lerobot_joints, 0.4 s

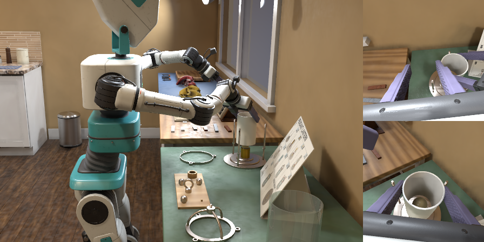R joints 76 -2 -77 67 -128 50 26, 624 197 215, 52 56 -65, 73 -69 0, 90. L joints 98 66 -85 124 -126 75 65, 563 292 322, 77 6 -64, 7 -100 0, 59. Torso joints 398. Base. Camera 182 -1510 682, 8 96 -27, 100 -8 1
{"right_j1.pos": 76.2, "right_j2.pos": -1.7, "right_j3.pos": -76.8, "right_j4.pos": 67.4, "right_j5.pos": -127.7, "right_j6.pos": 50.5, "right_j7.pos": 25.8, "right_grip.pos": 70, "left_j1.pos": 97.8, "left_j2.pos": 66.4, "left_j3.pos": -85.4, "left_j4.pos": 123.6, "left_j5.pos": -125.6, "left_j6.pos": 74.7, "left_j7.pos": 65.2, "left_grip.pos": 46, "t1.pos": 397.6, "forward.pos": 0.0, "left.pos": 0.0, "turn_left.pos": 0.0}

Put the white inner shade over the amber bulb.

{"right_j1.pos": 70.9, "right_j2.pos": -2.0, "right_j3.pos": -79.3, "right_j4.pos": 65.1, "right_j5.pos": -131.8, "right_j6.pos": 45.0, "right_j7.pos": 26.1, "right_grip.pos": 65, "left_j1.pos": 97.8, "left_j2.pos": 66.5, "left_j3.pos": -85.3, "left_j4.pos": 123.7, "left_j5.pos": -125.6, "left_j6.pos": 74.7, "left_j7.pos": 65.2, "left_grip.pos": 46, "t1.pos": 397.8, "forward.pos": 0.0, "left.pos": 0.0, "turn_left.pos": 0.0}
